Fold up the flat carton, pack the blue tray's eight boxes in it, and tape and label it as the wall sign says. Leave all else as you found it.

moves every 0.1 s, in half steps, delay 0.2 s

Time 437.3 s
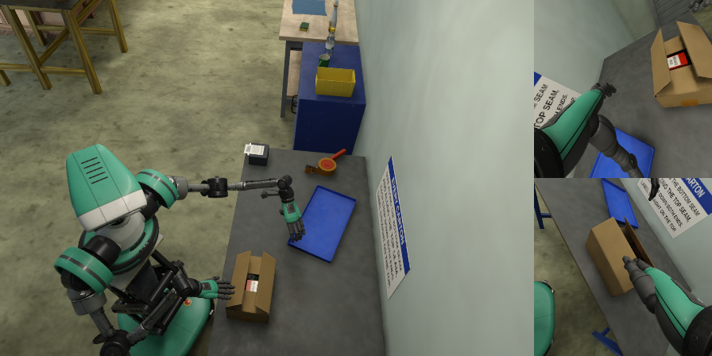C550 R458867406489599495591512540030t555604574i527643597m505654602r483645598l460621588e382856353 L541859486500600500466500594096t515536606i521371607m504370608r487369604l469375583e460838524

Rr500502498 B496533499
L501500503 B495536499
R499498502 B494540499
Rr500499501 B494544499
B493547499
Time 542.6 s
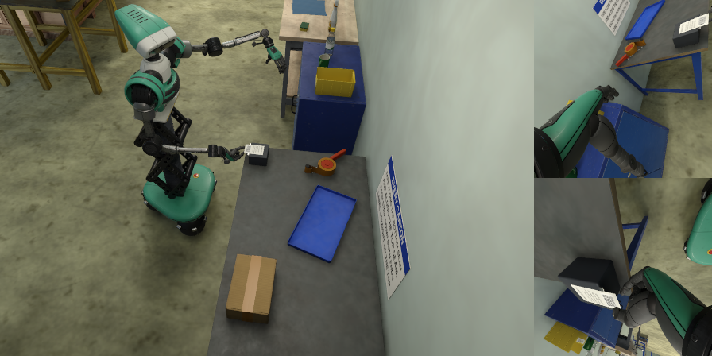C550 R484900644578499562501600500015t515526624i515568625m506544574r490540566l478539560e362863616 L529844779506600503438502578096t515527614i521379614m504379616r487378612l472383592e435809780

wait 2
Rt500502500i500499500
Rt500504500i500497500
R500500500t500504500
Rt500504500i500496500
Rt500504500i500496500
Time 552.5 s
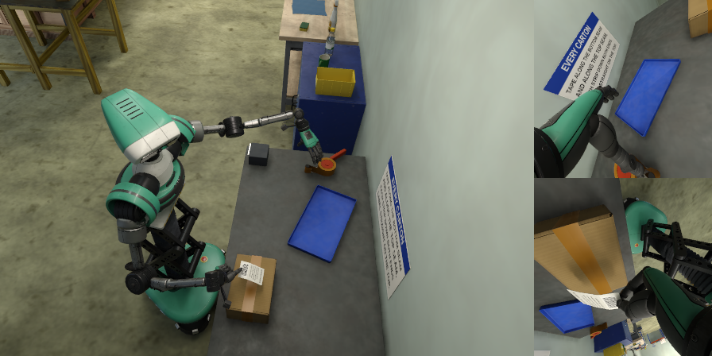C550 R488860427571535562446583515000t515543623i517551625m506545563r490543556l478542551e391851413 L569844584506600502447502585096t515527614i521379614m504379616r487378612l472383592e475809595

hold
hold
hold
hold
hold
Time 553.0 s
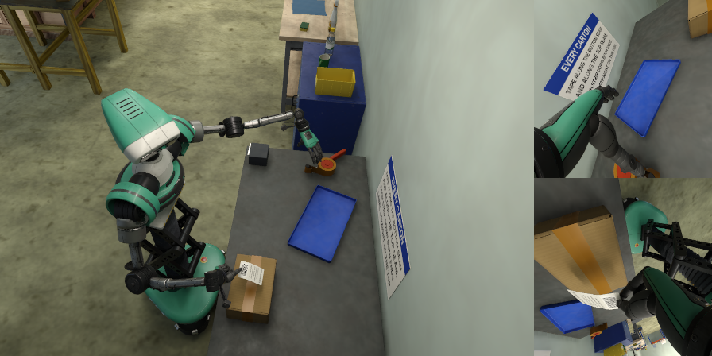C550 R488860428571535562446583515000t515543623i517551625m506545563r490543556l478542551e391851413 L569844584506600502447502585096t515527614i521379614m504379616r487378612l472383592e475809595

hold
hold
R500508500e499508497 L500508500e502514494
R500524500e499522497 L501524498e505536489
R500538500e498534495 L499540497e505554487
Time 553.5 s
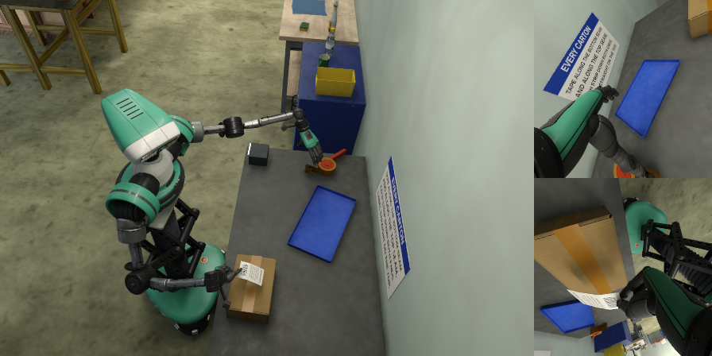C550 R488860427571535562446583515000t515543623i517551625m506545563r490543556l478542551e391851413 L569844584507600502447502585096t515527614i521379614m504379616r487378612l472383592e475810594

R500534500e499536493 L501536498e506554490
R500518500e499522491 L500520500e506538490
Le504518491
hold
hold
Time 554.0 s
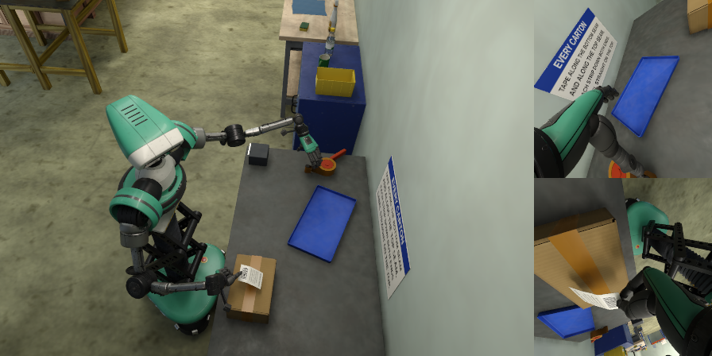C550 R488867427571535562446583515000t515543623i517551625m506545563r490543556l478542551e391857411 L569851584507600502446502584096t515527614i521379614m504379616r487378612l472383592e476821591

hold
L500500500
Lt505497502i500498500
Lt532478506i502493496m500494500r500499499
Lt557447499i504486491m500484497r499493497l497498498
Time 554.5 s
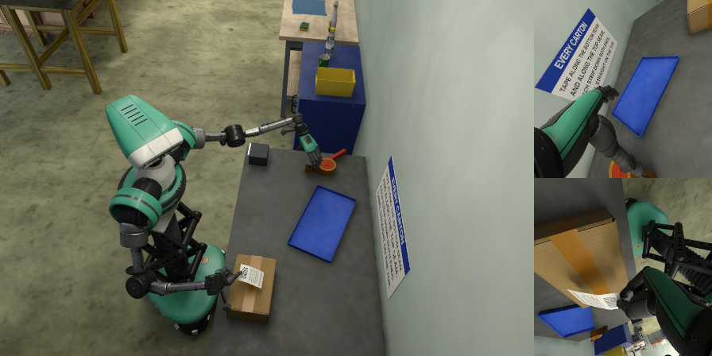C550 R488867427571535562446583515000t515543623i517551625m506545563r490543556l478542551e390857411 L569851584507600502447502585096t516527615i521379614m504379616r487378612l472383592e476820591

Lt560418481i504487491m500477493r497484491l494497497
Rt512537477i510462473 Lt530404462i504485487m500475487r496482488l491496495
Rt512536477i510463473 Lt489416460i502491491l491496495
Lt473447473i502493493
Rt511534476i510465473 Lt476476489r499498498
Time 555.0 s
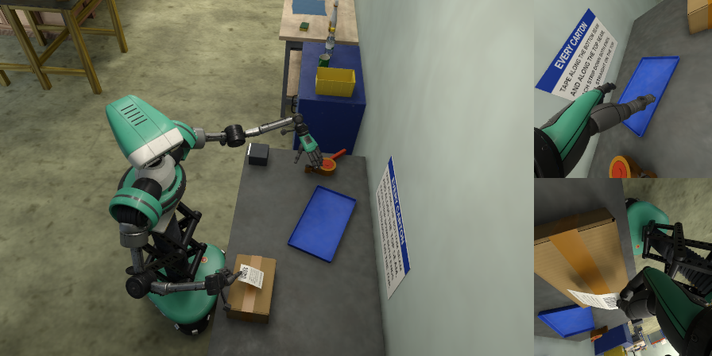C550 R488867427571535562446583515000t515543623i517551625m506545563r490543556l478542551e390857411 L569851584507600502447502584052t581421586i526360600m504349604r484360601l464381591e476820591

Ri510465474 Lt488492497r499498499
R502500501t511535476i510465474 L496500494t494497499l499497497
R504500500t511536478 L491504481500502500500r500498499l499499499
R508500501500498500500i510465475 L478508458497506501500t499499500r500499499
R508498501 L466512431497510501500l500499499
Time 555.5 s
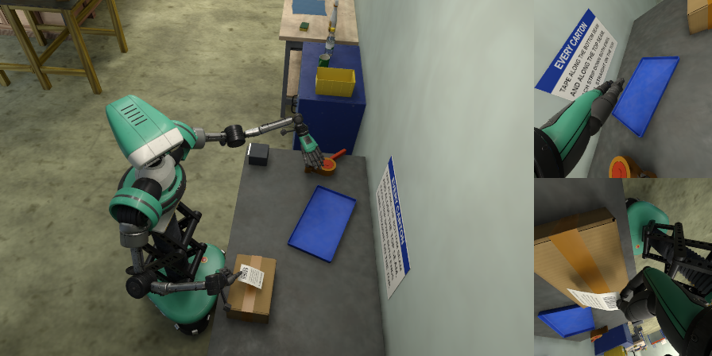C550 R488867428571535562446583515000t515542622i517550624m506545563r490543556l478542551e391857411 L568851583507600502447502585030t555396574i527356597m504347602r482356598l461379588e476822591

R506498502i509464475 L456514412497512501500l500500499
R502500501t511537478 L452516402497512501500
Rt511536478 L449516399497512501500l500499498
Rt511537479i510462474 L449518399497514501500
L449518399497514503500l500498498
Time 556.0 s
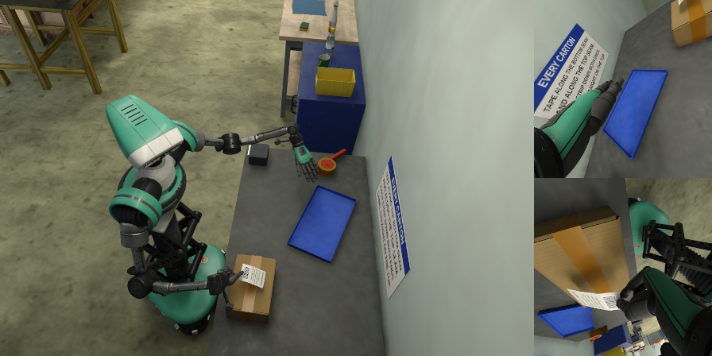C550 R489867428570535562446583515000t515543622i517551625m506545563r490543556l478542551e392857411 L558855561506600500455503589030t556396574i527356597m504347602r482355598l461379587e470836589

L449518399497514503500
Rt511535479i510460472 L450516397497512503500
L451516399496512500500
L451516399496514500500
L449518399497514501500
